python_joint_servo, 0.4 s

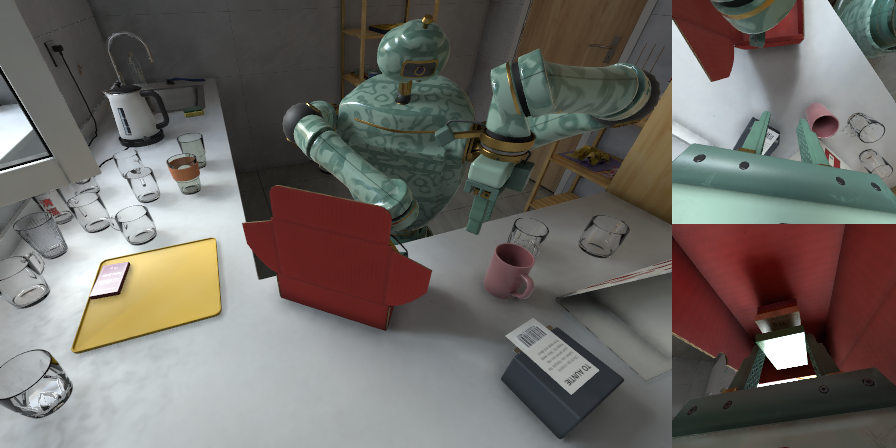R joints 130 -10 -116 65 -117 128 -73, 572 -24 871, 1 -51 -86, 100 4 -1, 57. L joints 157 37 -116 87 -95 120 -104, 549 227 1045, 0 1 -100, -95 30 1, 38. Torso joints 140. Base. Camera 1037 171 1369, -73 -31 -61, -38 92 -1
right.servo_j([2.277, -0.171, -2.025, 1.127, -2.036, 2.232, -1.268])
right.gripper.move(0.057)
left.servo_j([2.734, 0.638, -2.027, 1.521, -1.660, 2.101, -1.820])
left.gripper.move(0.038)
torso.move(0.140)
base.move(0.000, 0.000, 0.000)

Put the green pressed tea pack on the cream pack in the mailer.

right.servo_j([2.236, -0.167, -2.022, 1.135, -2.045, 2.196, -1.226])
right.gripper.move(0.047)
